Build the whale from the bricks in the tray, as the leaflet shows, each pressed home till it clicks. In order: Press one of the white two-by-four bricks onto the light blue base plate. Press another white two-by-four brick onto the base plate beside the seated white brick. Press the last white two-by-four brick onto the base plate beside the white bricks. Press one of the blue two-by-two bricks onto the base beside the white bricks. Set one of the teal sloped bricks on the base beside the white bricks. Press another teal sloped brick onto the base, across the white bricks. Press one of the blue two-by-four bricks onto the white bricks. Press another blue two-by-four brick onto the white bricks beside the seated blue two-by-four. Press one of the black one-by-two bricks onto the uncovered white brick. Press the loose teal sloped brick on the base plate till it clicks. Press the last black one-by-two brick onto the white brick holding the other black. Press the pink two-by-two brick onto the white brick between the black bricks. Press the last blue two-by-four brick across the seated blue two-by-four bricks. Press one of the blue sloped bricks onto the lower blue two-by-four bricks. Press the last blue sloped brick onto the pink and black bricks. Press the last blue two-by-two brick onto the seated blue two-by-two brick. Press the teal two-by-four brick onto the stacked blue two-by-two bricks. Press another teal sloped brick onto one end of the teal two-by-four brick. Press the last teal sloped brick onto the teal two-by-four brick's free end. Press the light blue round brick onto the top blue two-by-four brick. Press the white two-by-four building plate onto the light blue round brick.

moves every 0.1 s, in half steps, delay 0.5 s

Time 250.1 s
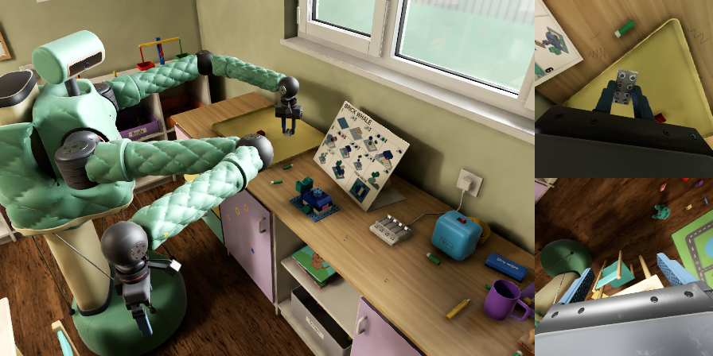C535 R426691388500600500524500403110e484651496 L521715631500600501405500532031e422656711

L522496393499522497500e553506406
L524496393501522498500e548510403
L523496391500522500500e547512396
L523498395498522499500e546512393
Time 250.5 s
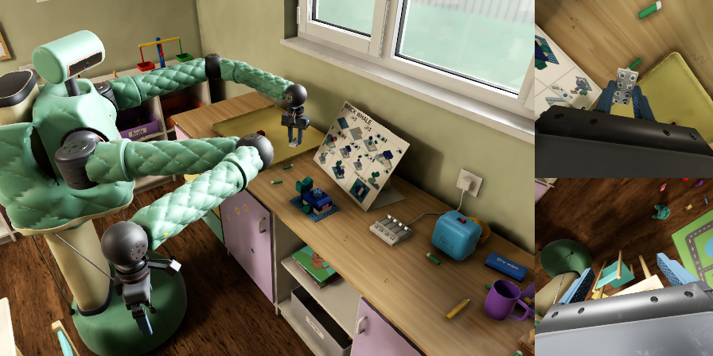C535 R426691388500600500524500403110e484651496 L527714608499600500412499548031e434656695

L522498393499522497500e540510392
L521500394499522497500e534512390
L522506393500522500500e533522378
L525506394500522500500e528520376
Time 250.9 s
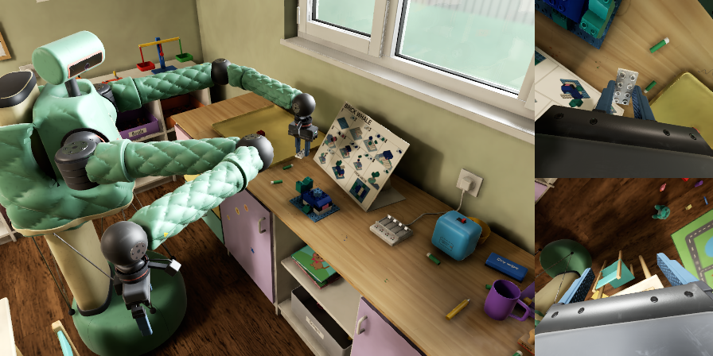C535 R426691388500600500524500403110e484651496 L532714584499600500421499562031e444656675

L522508402499520497500e523518382
L513516428499516497500e514524409
L506514456499512497500e508520435
L503508481
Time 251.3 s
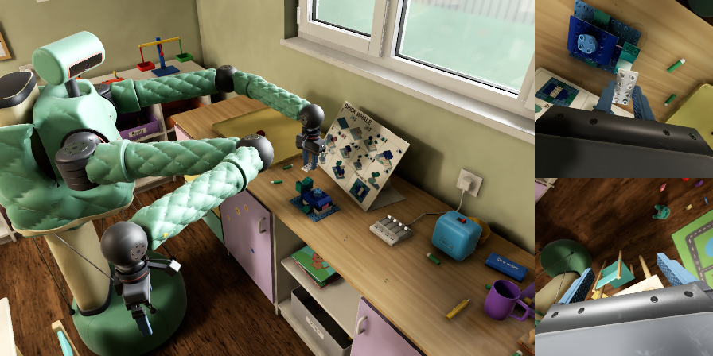C535 R426691388500600500524500403110e484651496 L538715561499600500433499574031e452657654

L499502497
hold
hold
hold
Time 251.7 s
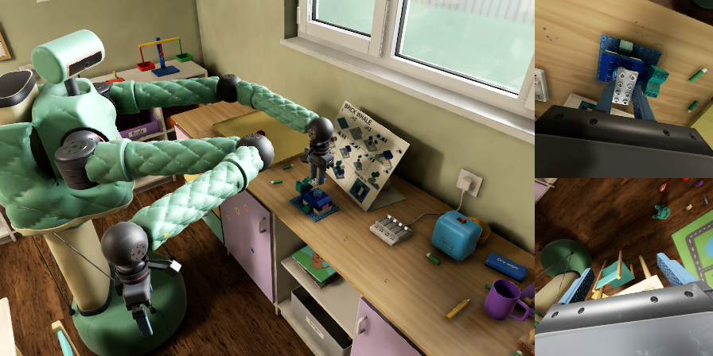C535 R426691388500600500524500403110e484651496 L542718544500600500443500582031e455658637

hold
hold
L497498505
hold
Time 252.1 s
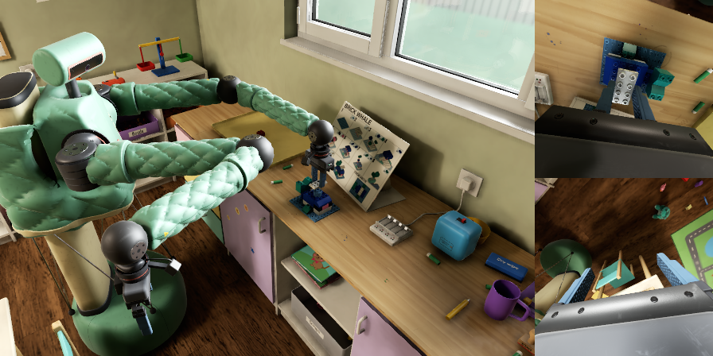C535 R426691388500600500524500403110e484651496 L542718543500600500443500582031e455659636

hold
hold
L497502501
L497508501
L499514502
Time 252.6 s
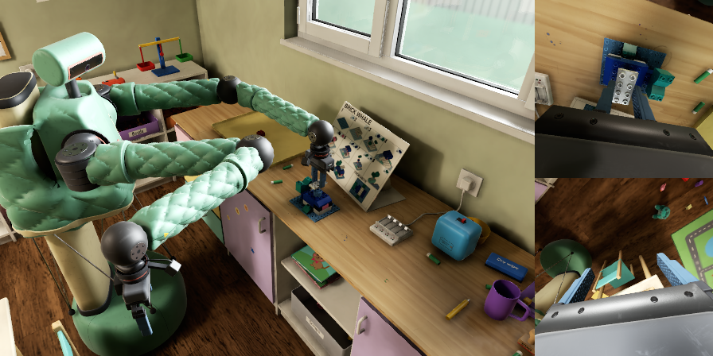C535 R426691388500600500524500403110e484651496 L542719544500600500443500582031e455659637

L498516504
L496514503e503514481
L497510501500500500500
L497506501
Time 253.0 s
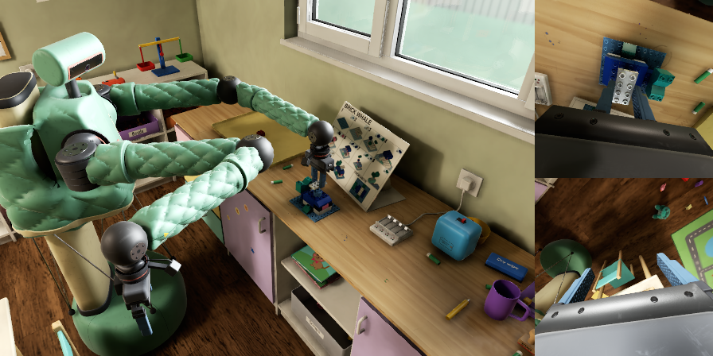C535 R426691388500600500524500403110e484651496 L542720544500600500443500582031e455660636

L497508501
L497506501
L497506501
L497508501
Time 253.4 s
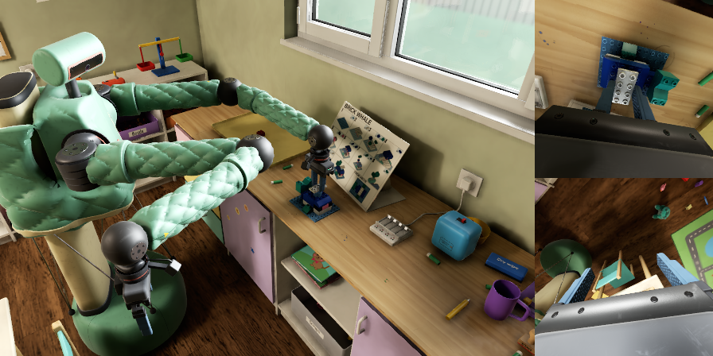C535 R426691388500600500524500403110e484651496 L543724544500600500443500582031e455661636

L497512501
L497516501
L497516501
L496508503
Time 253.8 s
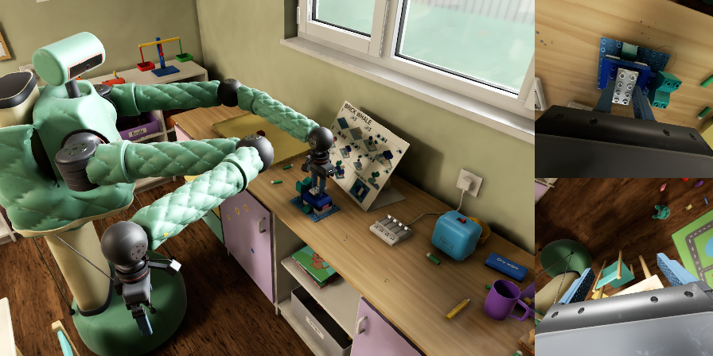C535 R426691388500600500524500403110e484651496 L543725544500600500443500582031e455662636

L496502503
L496500503
hold
hold
